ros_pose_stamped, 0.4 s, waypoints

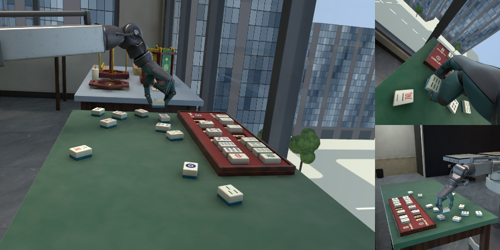R 702 506 72, -1 0 -100, 98 20 -1, 38, tips 15 18 122, 24 71 123, 6 71 123, -8 29 64, -17 31 57. Base. Camera 760 -564 306, 4 96 -28, 100 -2 9
pose: {position: {x: 0.7019, y: 0.5064, z: 0.0715}, orientation: {x: -0.632, y: -0.775, z: 0.004, w: 0.002}}
gripper: {position: 0.0379}
thumb: {thumb_x: 0.0147, thumb_y: 0.0179, thumb_z: 0.1217}
index: {index_x: 0.0238, index_y: 0.0707, index_z: 0.1228}
middle: {middle_x: 0.0065, middle_y: 0.0709, middle_z: 0.1227}
ring: {ring_x: -0.0076, ring_y: 0.0290, ring_z: 0.0642}
little: {little_x: -0.0171, little_y: 0.0307, little_z: 0.0568}
base: {forward: 0.0000, left: 0.0000, turn_left: 0.000}

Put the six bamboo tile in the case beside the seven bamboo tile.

pose: {position: {x: 0.7039, y: 0.5050, z: 0.0712}, orientation: {x: -0.632, y: -0.775, z: 0.004, w: 0.003}}
gripper: {position: 0.0229}
thumb: {thumb_x: 0.0153, thumb_y: 0.0288, thumb_z: 0.1197}
index: {index_x: 0.0234, index_y: 0.0652, index_z: 0.1220}
middle: {middle_x: 0.0062, middle_y: 0.0660, middle_z: 0.1213}
ring: {ring_x: -0.0079, ring_y: 0.0293, ring_z: 0.0630}
little: {little_x: -0.0158, little_y: 0.0308, little_z: 0.0582}
base: {forward: 0.0605, left: -0.0441, turn_left: -0.002}
